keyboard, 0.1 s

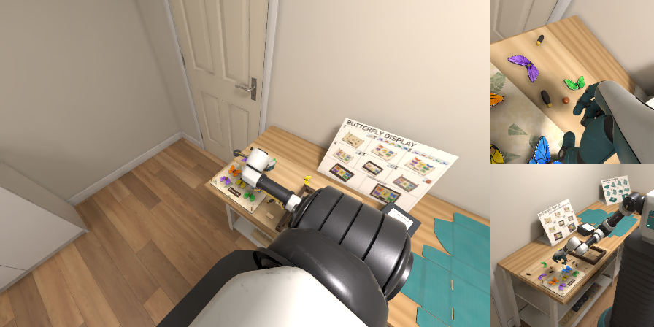R 80 664 523, 0 100 -3, 44 3 90, 15, tips 17 26 106, 17 68 107, 6 43 75, -10 40 66, -21 39 59. Base. Head -46 49. Camera 739, 0 75 66, 100 0 0

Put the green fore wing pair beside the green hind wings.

> d6 r1 w16 q6 x1
